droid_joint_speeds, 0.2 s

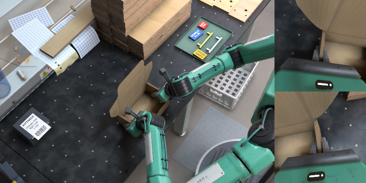R joints 38 6 -65 98 1 -96 71, 567 58 885, 62 -6 -78, -11 -99 -1, 15. L joints 52 56 -78 114 27 -60 64, 595 265 889, 63 -6 -77, -10 -99 -1, 9. Torso joints 702. Base. Camera 168 876 2308, 28 -46 -84, -87 -50 -2

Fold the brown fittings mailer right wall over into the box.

[0.00, 0.00, 0.00, 0.00, 0.00, 0.00, 0.00, 0.78, 0.00, 0.00, 0.00, 0.00, 0.00, 0.00, 0.00, 1.00, 0.000, 0.000, 0.000, 0.00]
